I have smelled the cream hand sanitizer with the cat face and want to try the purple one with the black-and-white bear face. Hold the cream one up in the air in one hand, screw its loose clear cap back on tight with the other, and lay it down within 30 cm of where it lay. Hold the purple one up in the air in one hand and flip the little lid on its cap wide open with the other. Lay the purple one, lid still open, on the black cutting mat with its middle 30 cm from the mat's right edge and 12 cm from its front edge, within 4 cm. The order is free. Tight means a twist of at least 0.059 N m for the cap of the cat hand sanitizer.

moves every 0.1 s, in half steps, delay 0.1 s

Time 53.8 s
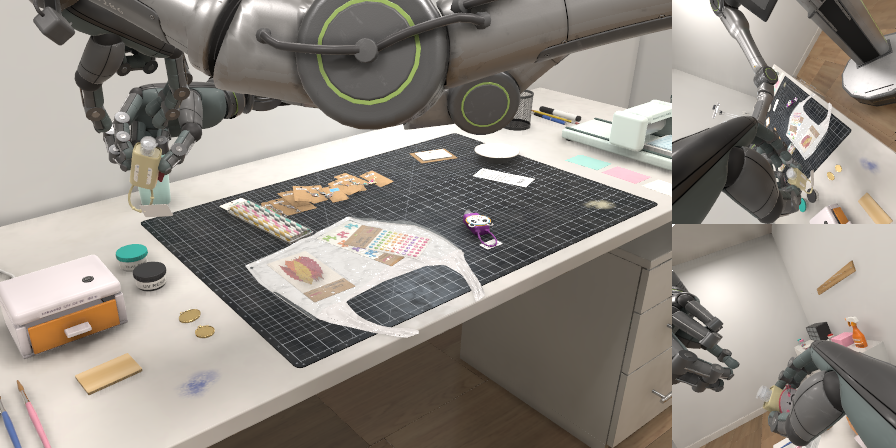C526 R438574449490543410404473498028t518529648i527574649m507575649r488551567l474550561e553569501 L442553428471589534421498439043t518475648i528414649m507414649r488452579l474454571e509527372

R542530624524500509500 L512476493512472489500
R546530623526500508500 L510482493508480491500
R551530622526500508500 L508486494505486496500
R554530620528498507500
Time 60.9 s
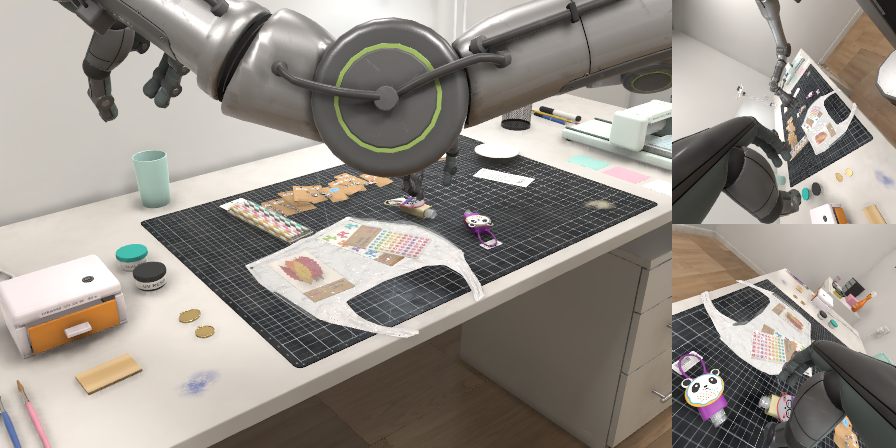C526 R545634565503600509418508443064t518515648i528596649m508597649r488548579l474546571e646573567 L444549427471589535435508425043t518475648i528414649m507414649r488452579l474454571e510533366

R571504451518538511500
R566504452518536517500
R560502457515534519500
R549502462512528519500
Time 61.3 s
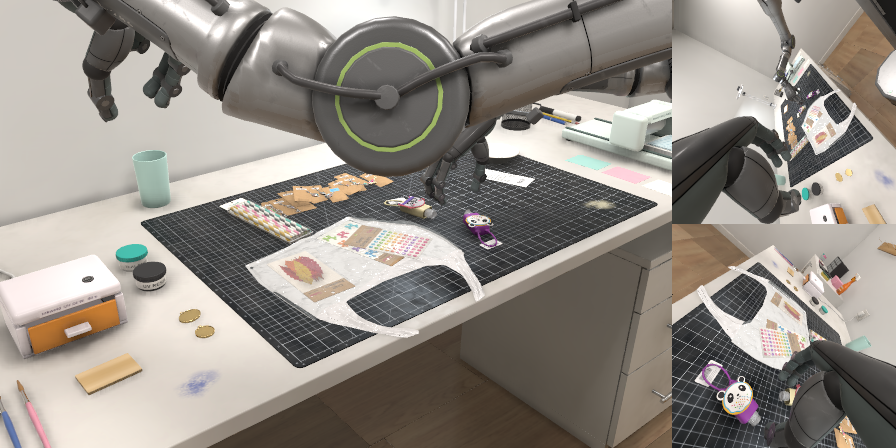C526 R557635558502598519407509463064t518515648i528596649m508597649r488548579l474546571e663576559 L444549426471589535435508425043t518475648i528414649m507414649r488452579l474454571e510533366

R537500472508522517500
R524500479506514511500
hold
hold
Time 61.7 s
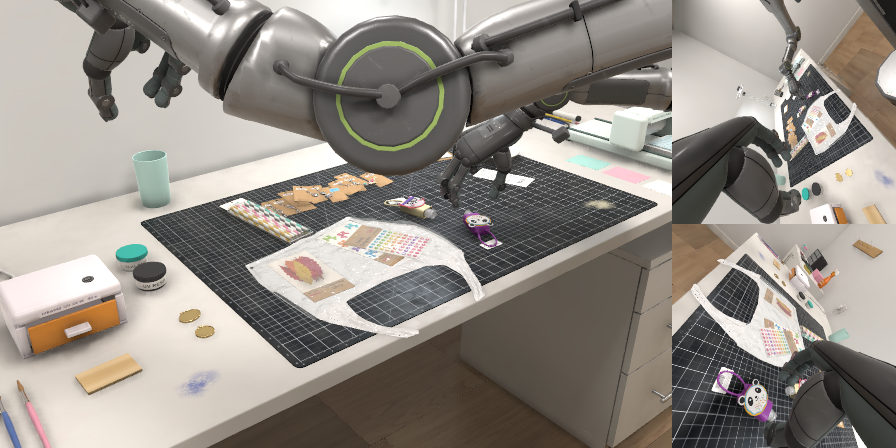C526 R563635553495597525403501477064t518515648i528596649m508597649r488548579l474546571e675579549 L444549426471589535435508425043t518475648i528414649m507414649r488452579l474454571e510533366

hold
hold
hold
R503506498501502502500t500502500i500498500m500498500
R505516496t500505500i500499500r500500499
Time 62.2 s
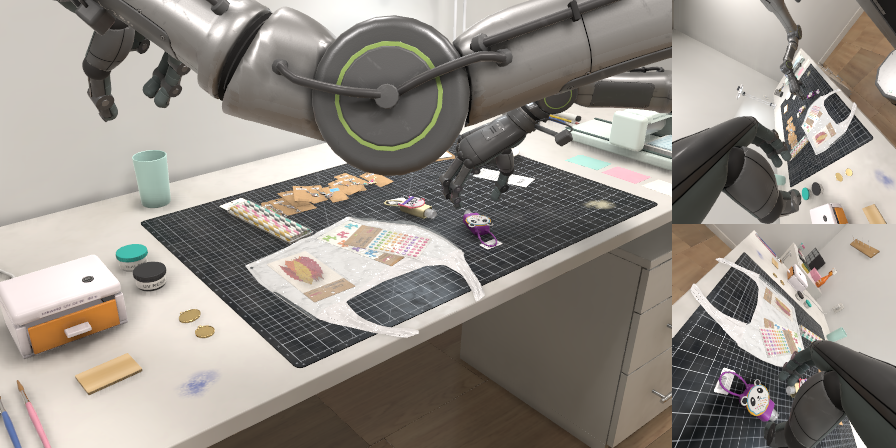C526 R563635553495597525402501478064t518515648i528596649m508597649r488548579l474546571e676580548 L444549427471589535435508425043t518475648i528414649m507414649r488452579l474454571e510533366

R504530495t501509500i500497500m500497500r500501497l501501498
R504538495498502501500t500501500i500499500m500499500r500501500l501500500
R504542495t500498500r500500501
R502542496l500500501
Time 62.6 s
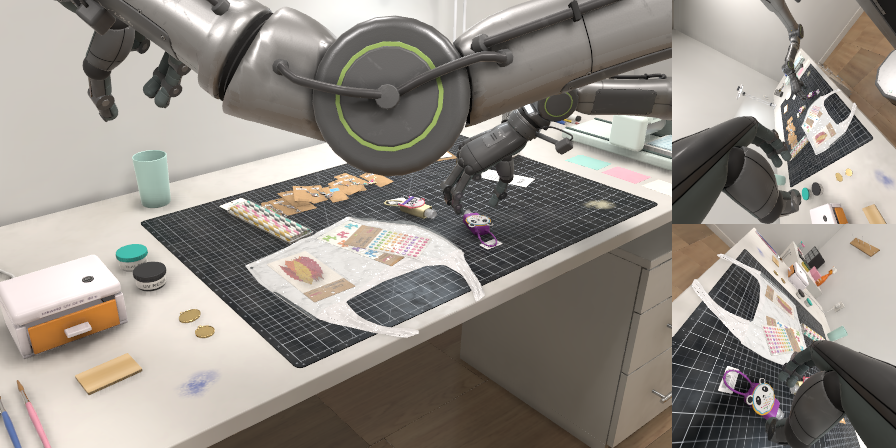C526 R564640553495597525402500479055t518521648i528594649m508594649r488548577l475547570e676582544 L444549426471589535435508425043t518475648i528414649m507414649r488452579l474454571e510533366

R502536496501500502500
R503528498t500501500i500499500m500498500
R503520498t500505500i500495500m500495500
R502512499
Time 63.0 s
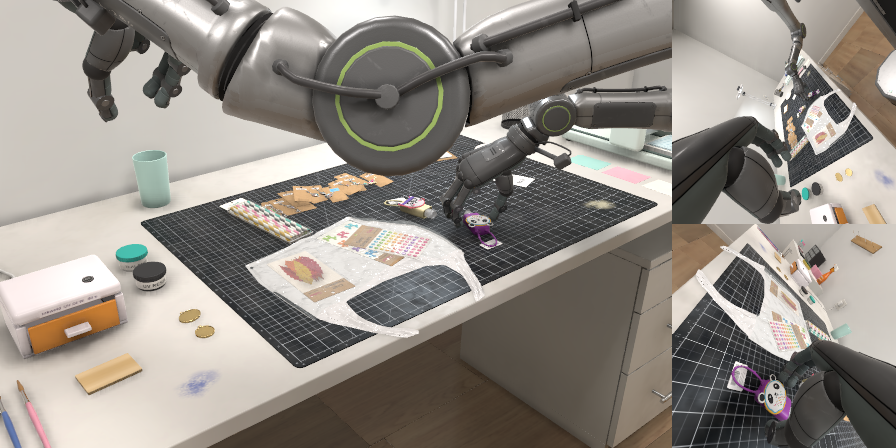C526 R564646552494597525402500480059t518518648i528594649m508594649r488548579l475547571e676585540 L444549426471589535435508425043t518475648i528414649m507414649r488452579l474454571e510533366

R502506499t500505500i500495500m500495500
Rt500504500i500496500m500495500
Ri500496500m500495500
Rt500503500i500496500m500495500
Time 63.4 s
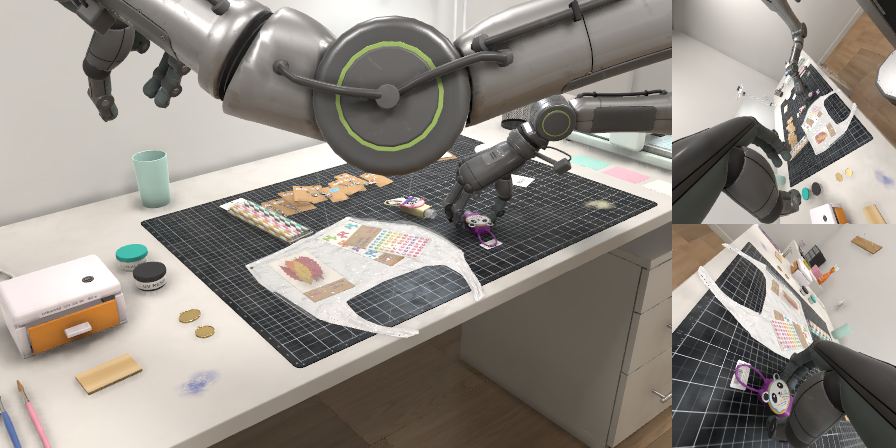C526 R564648552494597525402499479047t518523648i528589649m508587649r488548579l475547571e676585539 L444549426471589535435508425043t518475648i528414649m507414649r488452579l474454571e510533366

Rt500503500i500496500m500495500
Rt500504500i500496500m500495500
Rt500504500i501495500m500495500
Rt500504500m500495500
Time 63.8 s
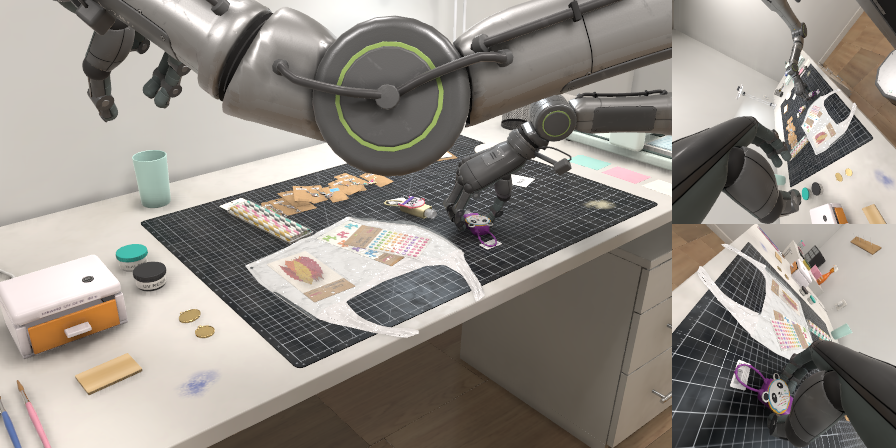C526 R564648552493597525402499479039t518527648i528586649m508581649r488548579l475547571e676585539 L444549426471589535435508425043t518475648i528414649m507414649r488452579l474454571e510533366

Rt500499500i500495500m499500500
Ri500495500m500501500
Ri500495500
Ri500494500
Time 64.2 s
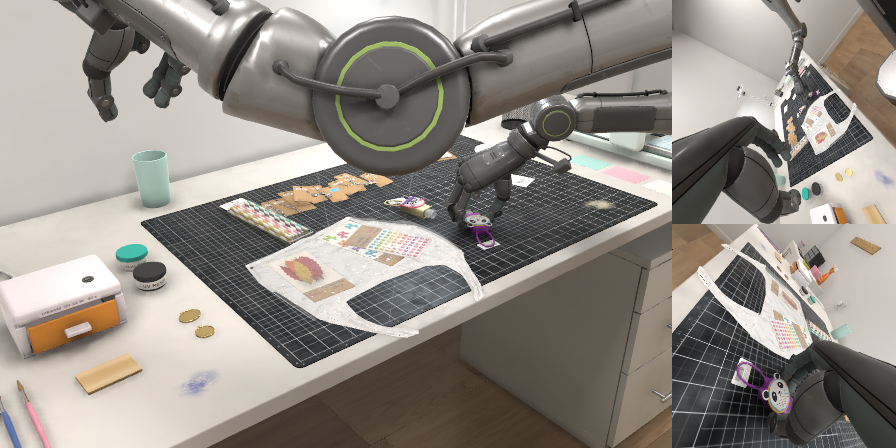C526 R564648552493597525402499479036t518527648i528583649m507580649r488548579l475547571e676585539 L444549426471589535435508425043t518475648i528414649m507414649r488452579l474454571e510533366

Ri500494500
Rt500505499i500498499m500498499r500500499l500500499 Lt500501501i500498501m500501500
Rt500506499r500500497l500500497 Lt499509502i498489503m499510496
Rt500507499i500498499m500497499r500500496 Lt499522502i495475502m499526475
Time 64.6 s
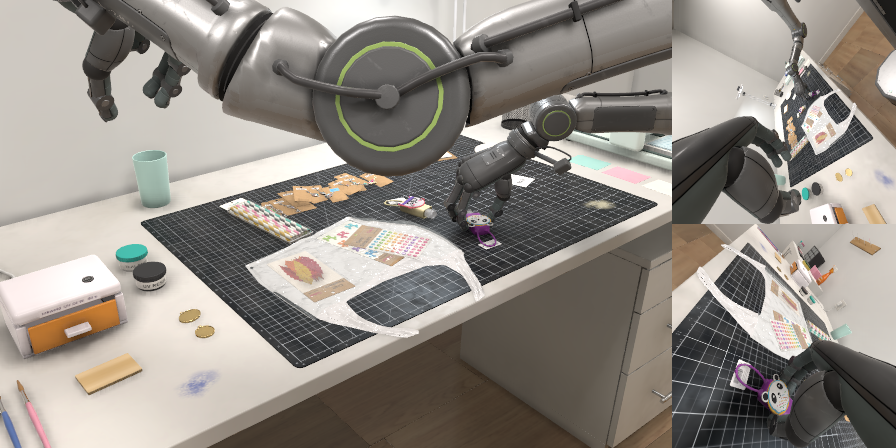C526 R564647552493597525402498479036t518526648i528580650m508580649r489548579l475547571e676585539 L444549426471589535435508425044t518475648i528413649m507414649r488452579l474454571e510533366

Rt500504500l501500497 Lt500531500i492470499m500533451
Ri500496500r500501497l501501497 Lt500529497i493474496m500523451
Rl500501498 Li495486496m500508467
Rr499501498 Lm501502489
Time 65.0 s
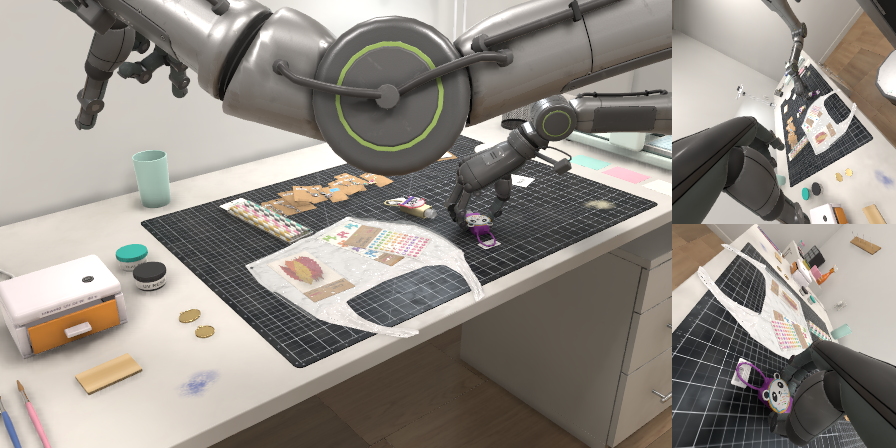C526 R564648552493597525402499480034t518528648i528581649m508578649r489548574l475547567e676585539 L444549426471589535435508425073t518505649i521381650m506448603r488452579l474454571e510533366

Li498499499m501499494
Li499500500
R504496499t502518496i499490498m499492498 Lt500497501i499508501
R504486499t503533490i498483495m499485495r500501499l501500499 Lt500493501i500511502
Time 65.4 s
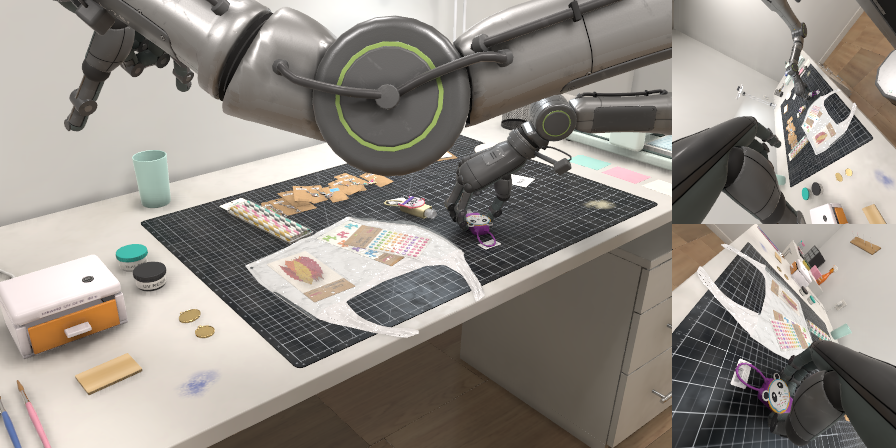C526 R564648552493597525402499480034t518528648i528581650m508578649r488549573l474548566e676585539 L444549426471589535435508425083t517513647i518376648m508448589r488452579l474454571e510533366

R503464500t504540485i497479493m499482492r500501497l501501497 Lt500490501i500513501
R500434500 Lt500489500i500511500
R497406500t503532489i498482495m499484494r500501497l500501497 Lt500490500i500511500
R497388500501498502500t503528491i498484496m500486495r500501497l500501497 Lt500490500i500511496
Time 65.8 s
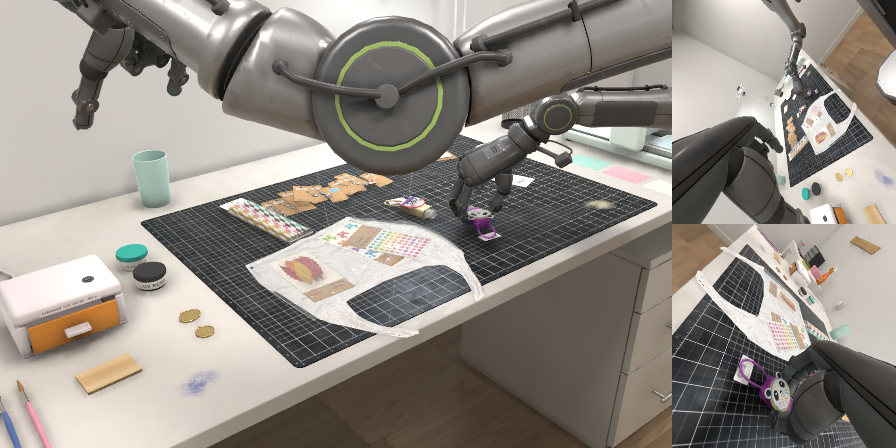C526 R564643553494597525402499480028t518532647i528578649m507576648r488549570l475549563e677583542 L444549427471589535435508425065t518502648i518391649m508448588r488452579l474454571e510533366

R490388497502492499500t503532489i498482495m500484494r500501497 Lt500490500i500511491
R482402496505486496500t504536486i497480493m499482492r500501498 Lt500490495i500510485
R468424494507476492500t504538485i497479493m498481491 Lt500490489i501509484
R455446494510468490500 Lt501490484i502509489
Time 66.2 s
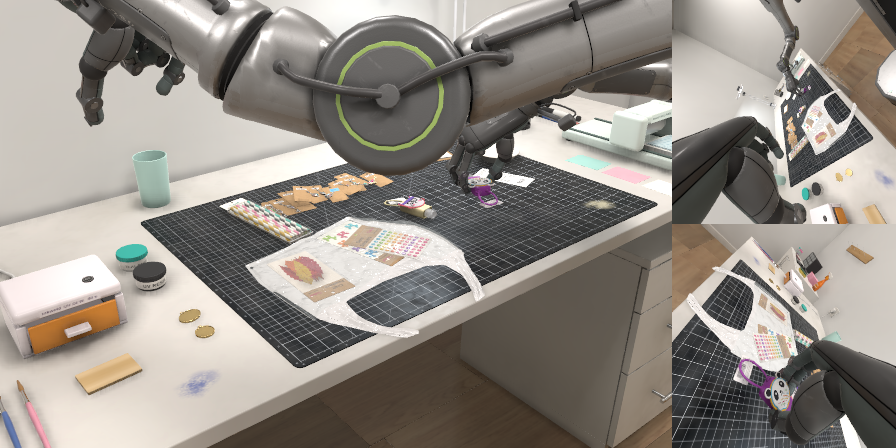C526 R563626553493596526403500476028t518532647i529578649m508577649r488550567l474550561e675575554 L444549426471589535435508425044t518489647i518407640m508448588r488452579l474454571e510533366

R446460491512460489500 Lt501493486i501504495
R440470488512456489500m500481492 Lt501493490i500503499
R438474482511454492500 Li500503500
R437476477508452494500 Lt500496498
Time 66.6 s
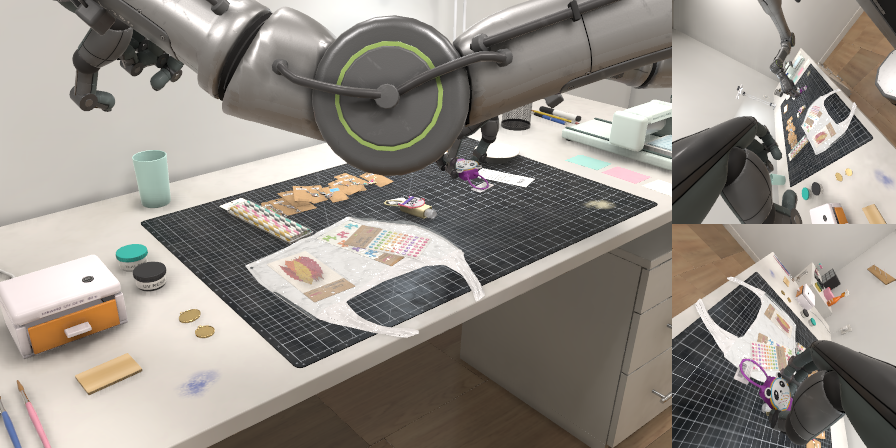C526 R554618552493595531410507457027t518532647i528578649m506576648r488551567l474550560e663575561 L443549427471589535435508425029t519478630i520414629m508448588r488452579l474454571e510533366

R435478471506452495500
R436478469505452496500 Lt500498500
R435478464504452499500 Lt501498500
R435478461503452500500 Lt501498499i501503499m500500499r500500499l501500499
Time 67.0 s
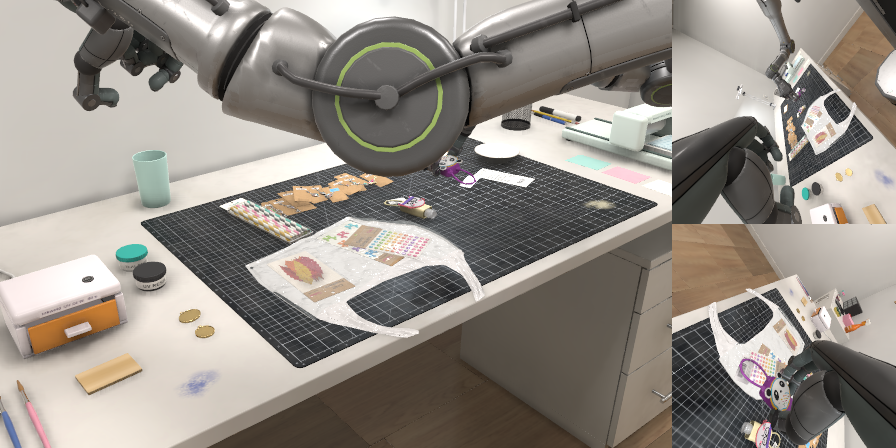C526 R543615548488594533425513435027t518532647i529578649m507576648r488551567l474550560e648578561 L444549427471589535435508425024t519474628i520417629m508448588r488452579l474454571e510533366

R436478456502452503500 Lt500499500i500500501m500501500r499500500l501500500
R435480454501452504500 Lt500499500i500501500
R437480450499452506500 Lt500499500i499499500r500500501
R437480450499452508500 Li500499500
